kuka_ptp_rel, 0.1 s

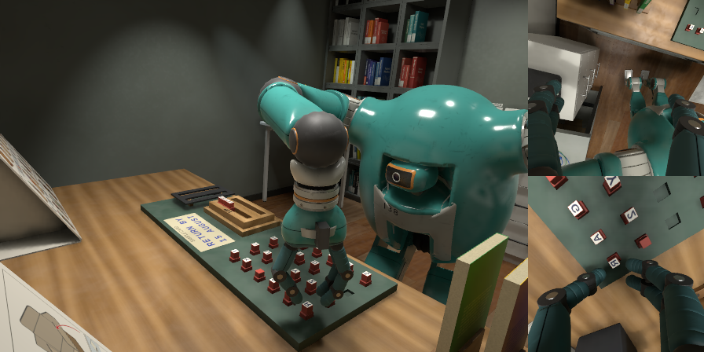R joints 127 30 -91 56 -70 85 94, 603 -1 62, -6 1 -100, -74 67 5, 24, tips 0 -21 145, 12 20 147, -12 20 146. L joints 150 96 -72 118 -46 115 -25, 329 277 322, 0 -1 -100, -1 -100 1, 126, tips 0 75 145, 12 -74 147, -12 -74 147. Torso joints 366. Base. Camera 1002 219 376, -75 -60 -29, -63 77 4

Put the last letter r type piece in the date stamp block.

R: PTP_REL {A1 -0.39, A2 -0.04, A3 -0.12, A4 0.07, A5 -0.20, A6 -0.41, A7 -0.01}
R: GRIP(22.1)
R: SET_thumb({thumb_x 0.0, thumb_y 2.4, thumb_z 0.0})
R: SET_index({index_x 0.0, index_y -2.6, index_z 0.0})
R: SET_middle({middle_x 0.0, middle_y -2.1, middle_z 0.0})
